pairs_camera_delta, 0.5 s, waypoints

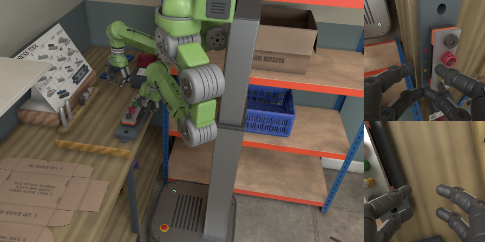R -308 -187 1600, -7 85 52, -90 -28 33, 32, tips 18 -24 147, 18 24 147, -18 24 147, -18 -24 147. L -153 -75 1447, -26 43 87, -91 -42 -7, 26, tips 18 21 147, 18 -21 147, -18 -6 146, -18 5 146. Base. Camera 985, 3 -79 -62

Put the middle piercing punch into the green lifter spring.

R: position x=-121 y=-21 z=+64 rotation rx=-1.1 ry=+27.6 rz=+23.1 grip=+1 thumb thumb_x=+0 thumb_y=+0 thumb_z=+0 index index_x=+0 index_y=+0 index_z=+0 middle middle_x=+0 middle_y=+0 middle_z=+0 ring ring_x=+0 ring_y=+1 ring_z=+0 | L: position x=+0 y=+0 z=+0 grip=+1 thumb thumb_x=+0 thumb_y=+0 thumb_z=+0 index index_x=+0 index_y=+0 index_z=+0 middle middle_x=+0 middle_y=+11 middle_z=-5 ring ring_x=+0 ring_y=-11 ring_z=-5
